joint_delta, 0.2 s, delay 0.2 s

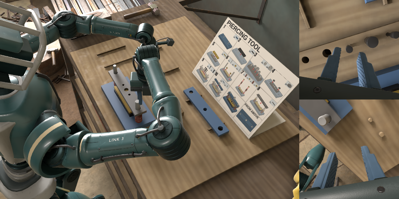R joints 126 50 -111 115 -67 87 15, 393 -200 228, 0 0 -100, 71 -71 0, 41. L joints 95 2 -99 55 -82 71 7, 594 -45 121, 17 -18 -97, -72 -70 0, 29. Torso joints 427. Base. Camera -82 -723 1065, 44 48 -76, 73 -68 -1

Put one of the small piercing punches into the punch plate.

L498500498502498496501500 B500500500
